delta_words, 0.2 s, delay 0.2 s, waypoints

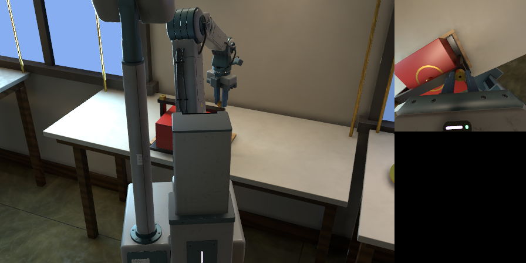R 91 727 1476, 0 100 0, 71 0 -70, 25. Base. Camera 939, 0 50 87, 100 0 0

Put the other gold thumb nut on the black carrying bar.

R down 5 tipaway 0 close 25 B499500500
